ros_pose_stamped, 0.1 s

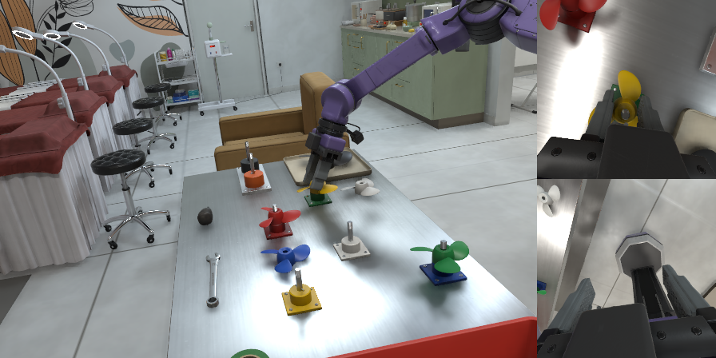R 417 78 1188, 0 0 -100, 0 -100 0, 94. L 644 412 913, 18 38 -91, 90 -44 0, 35. Camera -35 1147 1337, 70 -61 -37, -69 -72 -12
right_pose: {position: {x: 0.4171, y: 0.0777, z: 1.1882}, orientation: {x: -1.000, y: 0.001, z: -0.001, w: 0.001}}
right_gripper: {position: 0.0940}
left_pose: {position: {x: 0.6437, y: 0.4119, z: 0.9131}, orientation: {x: -0.828, y: -0.518, z: -0.183, w: 0.115}}
left_gripper: {position: 0.0346}

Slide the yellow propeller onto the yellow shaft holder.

right_pose: {position: {x: 0.4171, y: 0.0776, z: 1.1883}, orientation: {x: -1.000, y: 0.001, z: -0.001, w: 0.001}}
left_pose: {position: {x: 0.6438, y: 0.4120, z: 0.9139}, orientation: {x: -0.828, y: -0.518, z: -0.183, w: 0.115}}
left_gripper: {position: 0.0286}
